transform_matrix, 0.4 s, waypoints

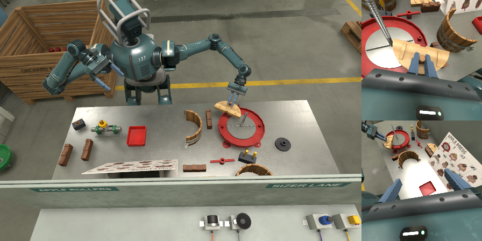R 369 -30 444, 36 67 -65, 93 -33 17, 110. L 301 576 149, 67 -40 -63, -51 -86 1, 15. Base. Camera 1047 310 1116, -55 -3 -84, 1 100 -5
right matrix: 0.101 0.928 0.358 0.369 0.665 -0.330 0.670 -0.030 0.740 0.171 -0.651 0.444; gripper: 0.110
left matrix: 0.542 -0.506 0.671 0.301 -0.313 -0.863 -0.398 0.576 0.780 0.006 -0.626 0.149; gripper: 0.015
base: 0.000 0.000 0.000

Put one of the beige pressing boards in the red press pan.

right matrix: 0.101 0.928 0.358 0.369 0.665 -0.331 0.670 -0.030 0.740 0.171 -0.650 0.445
left matrix: 0.618 -0.160 0.770 0.328 -0.096 -0.987 -0.127 0.620 0.781 0.004 -0.625 0.139; gripper: 0.000
